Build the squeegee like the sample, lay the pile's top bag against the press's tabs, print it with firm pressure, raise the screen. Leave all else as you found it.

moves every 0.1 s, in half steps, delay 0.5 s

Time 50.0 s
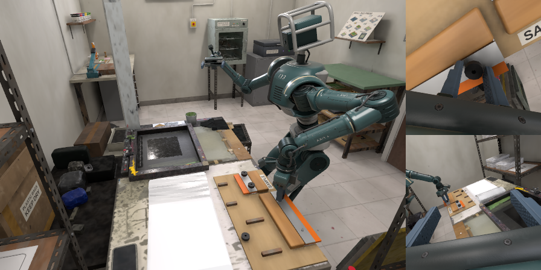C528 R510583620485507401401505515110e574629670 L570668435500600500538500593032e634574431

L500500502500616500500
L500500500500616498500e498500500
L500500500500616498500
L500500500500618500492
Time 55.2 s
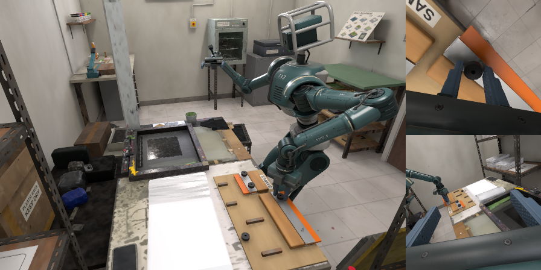C528 R510583620485507401401505515110e574629670 L570668435500600500590500456032e633573431

L500500500500382502500
L500498500500390502500
L500498500500432502500
L500500500500476500500
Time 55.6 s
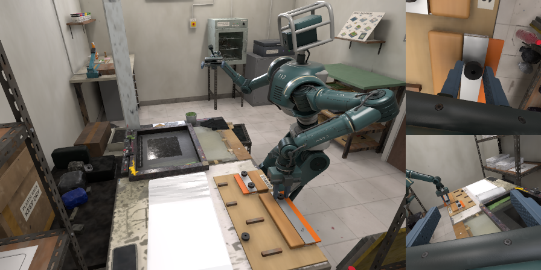C528 R510583620485507401401505515110e574629670 L570668435500600500591500542032e633573431

hold
hold
L500502500500550500489e502504498
L500502500500600500500
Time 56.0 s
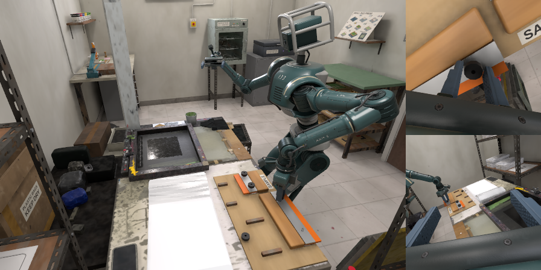C528 R510583620485507401401505515110e574630670 L570668435500600500541500591032e633573431

L500500500500616500500
L500500500500618498500e502500500
L500500500500618498500
L500500500500618498493
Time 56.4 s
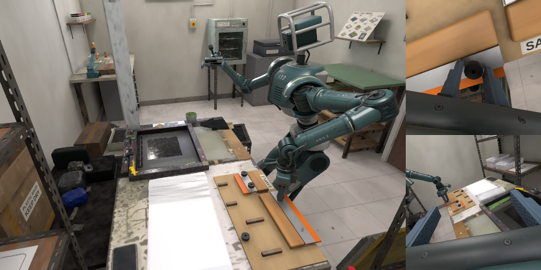C528 R510583620485507401401505515110e574629670 L570668435500600500542500591032e634574431

L500500500500618498504e498498500
L500500500500618498500
L500500500500618498500
L500500500500618498500e496498500
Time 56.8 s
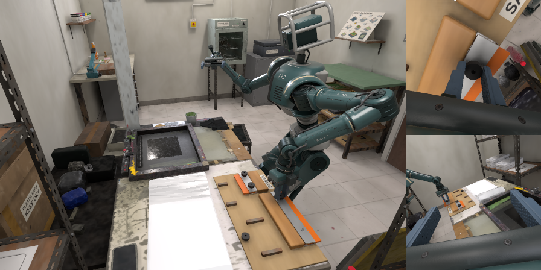C528 R510583620485507401401505515110e574629670 L570668435500600500596500526026e633573431

L500500500498618498500
L500500500498618500500
L500500500500618500500e500500500
L500500500500618498500
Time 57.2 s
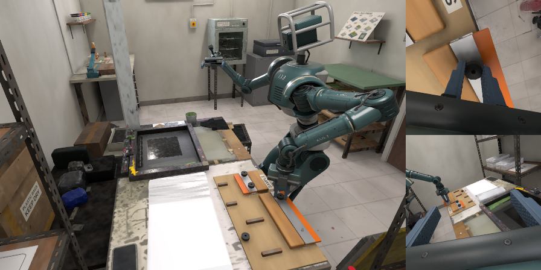C528 R510583620485507401401505515110e574629670 L570668435500600500581500441026e633572431

L500500500500618498500
L500500500500616498500e498496500
L500500500500616500500
L500500500500618500500e502500500
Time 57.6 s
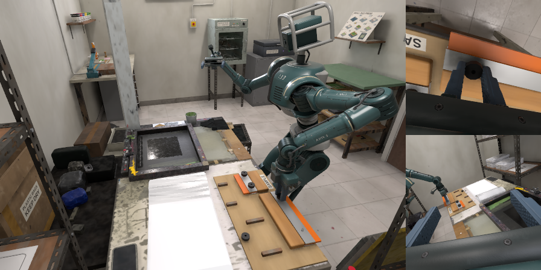C528 R510583620485507401401505515110e574629670 L570668435500600500494500400026e632572431

L500500500500618498500
L500500500500618498500
L500500500500618498500e500500500
L500500500500618500500
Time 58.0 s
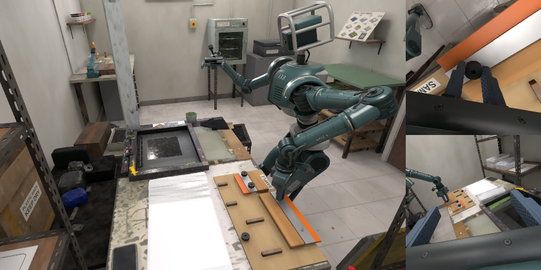C528 R510583620485507401401505515110e574630670 L570668435500600500425500434026e632571431

L500500500500618500500
L500500500500618500500e498498500
L500500500500618500500
L500500500498610500500
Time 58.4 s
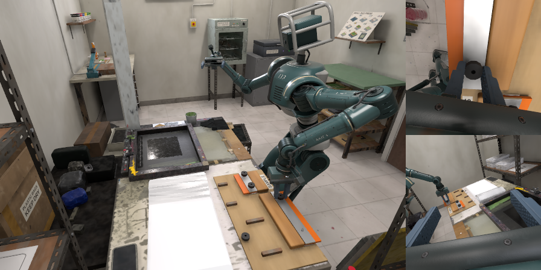C528 R510583620485507401401505515110e574630670 L570668435500600500401500517026e631571431

L500500500498568500500e500502500
hold
L500500500500504500500
hold
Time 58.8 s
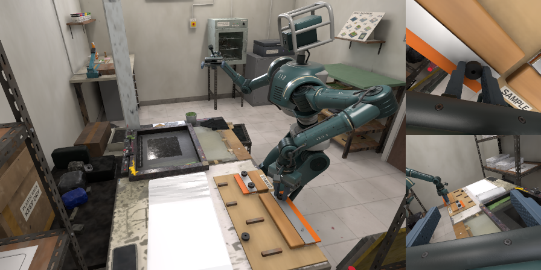C528 R510583620485507401401505515110e574629670 L570668435500600500462500592025e631570431

hold
L500500500500450500510
L500500500500400500507
L500500500500384500500e500504500
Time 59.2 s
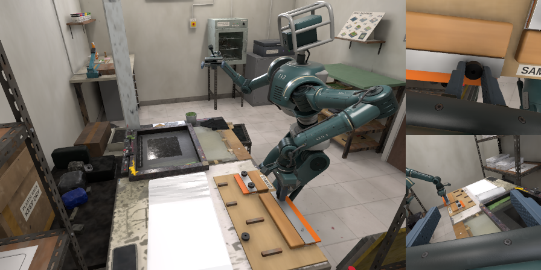C528 R510583620485507401401505515110e574629670 L570668435500600500491500600025e631570431

L500500500500382502500
L500500500500382502500e504506500
L500500500500382500500
L500500500500382500500
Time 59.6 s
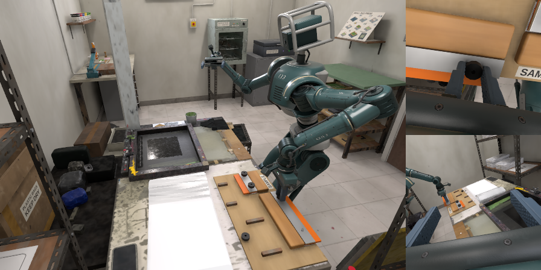C528 R510583620485507401401505515110e574629670 L570668435500600500456500590032e631570431

L500500500500382502500e502504500
L500500500500382502500
L500500500500382500500
L500500500500382500500e504504498
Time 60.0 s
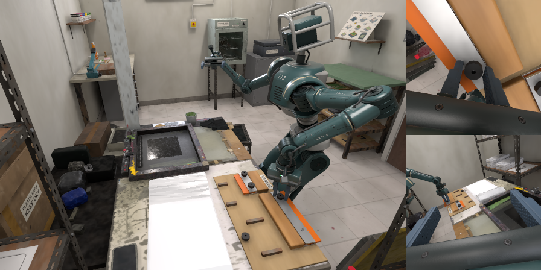C528 R510583620485507401401505515110e574630670 L570668435500600500405500533032e632571431

L500500500500384502500
L500500500500382502500
L500500500500382500500e502504500
L500500500500382500500
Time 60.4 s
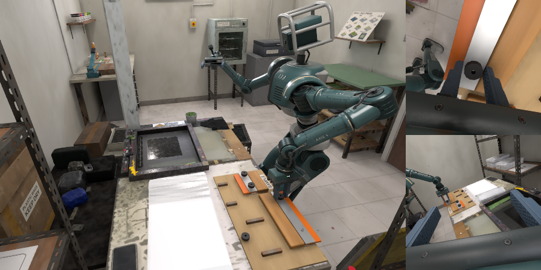C528 R510583620485507401401505515110e574629670 L570668435500600500422500437032e632571431

L500500500500384502500
L500500500500384502500e502504500
L500500500500382502500
L500500500500382502500
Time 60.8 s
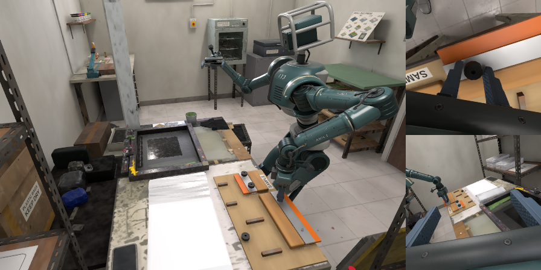C528 R510583620485507401401505515110e574630670 L570668435500600500489500401032e632572431

L500500500500382502500e502506500
L500500500500382502500
L500500500500384502500
L500500500502382500500e502506498
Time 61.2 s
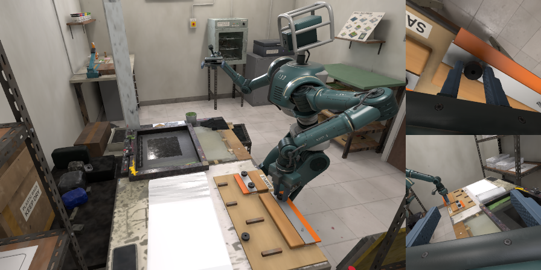C528 R510583620485507401401505515110e574630670 L570668435500600500578500437032e633573431

L500500500502382500500
L500500500500382502500
L500500500498392502500e504504500
L500500500500432500500
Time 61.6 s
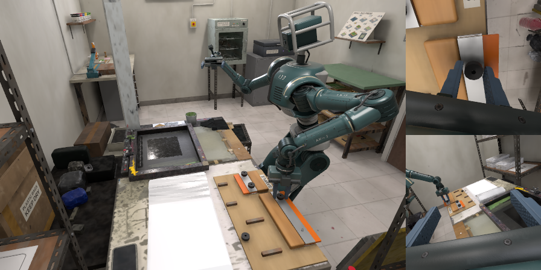C528 R510583620485507401401505515110e574630670 L570668435500600499598500522032e633573431

L500500500500476500500
hold
hold
L500500500500550500489
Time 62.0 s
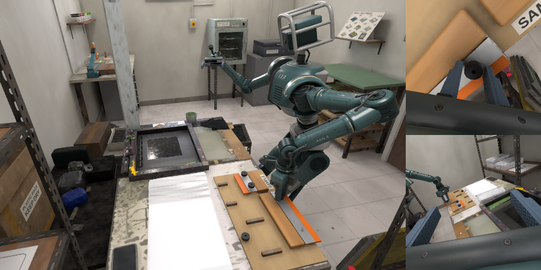C528 R510583620485507401401505515110e574629670 L570668435500600500555500584032e634574431

L500500500500600500500
L500500500500616498500e500500500
L500500500500618498500
L500500500500618498500
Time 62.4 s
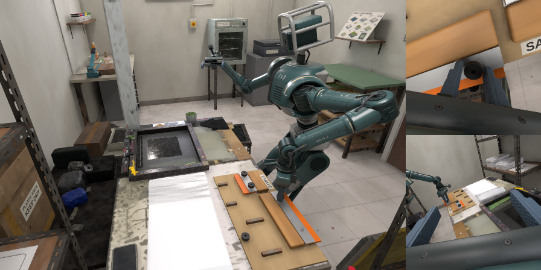C528 R510583620485507401401505515110e574629670 L570668435500600500537500593032e634574431

L500500500500618498492e498498500
L500500500500618498500
L500500500500618498500
L500500500500618498500e496496500
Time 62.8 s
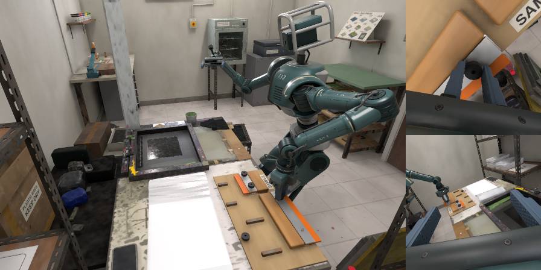C528 R510583620485507401401505515110e574630670 L570668435500600500588500547026e633574431

L500500500498618498500
L500500500498616498500e500500498
L500500500498618498500
L500500500498618498500
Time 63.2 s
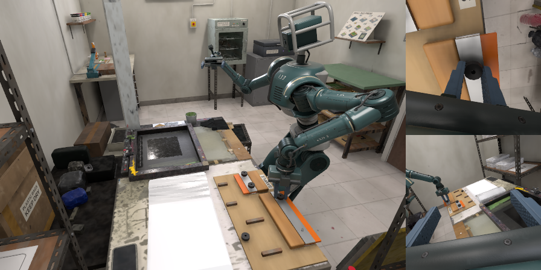C528 R510583620485507401401505515110e574630670 L570668435499600500592501461026e633572431

L500500500498618498500e498500500
L500500500500618498500
L500500500500618500500
L500500500500618500500e502500500
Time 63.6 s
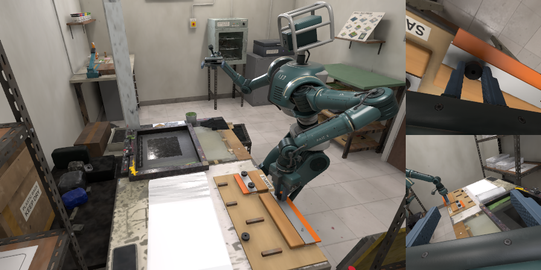C528 R510583620485507401401505515110e574629670 L570668435500600500516500401026e632572431

L500500500500618498500
L500500500500618498500
L500500500500618498500
L500500500500618498500e498500500
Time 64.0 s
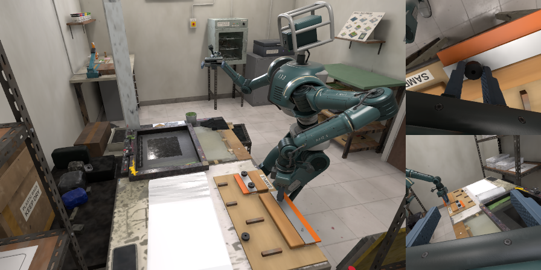C528 R510583620485507401401505515110e574629670 L570668435500600500433500426026e632571431

L500500500498616498500
L500500500498618498500
L500500500498618498500e498500500
L500500500500618498500
